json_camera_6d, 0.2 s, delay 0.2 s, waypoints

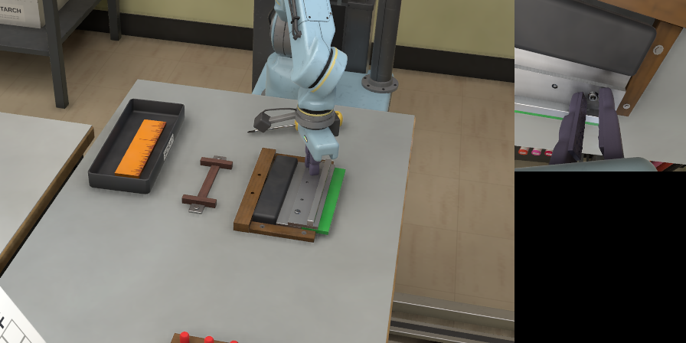R 97 -17 1549, -3 82 58, -25 -56 79, 14. Camera 903, 3 -82 -57
{"arm": {"position": [0.097, -0.017, 1.549], "rotation": [-0.967, 0.123, -0.225, -0.255, -0.564, 0.786], "gripper": 0.014}}

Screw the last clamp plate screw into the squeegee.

{"arm": {"position": [0.093, -0.015, 1.547], "rotation": [-0.455, 0.497, -0.738, -0.890, -0.285, 0.357], "gripper": 0.014}}
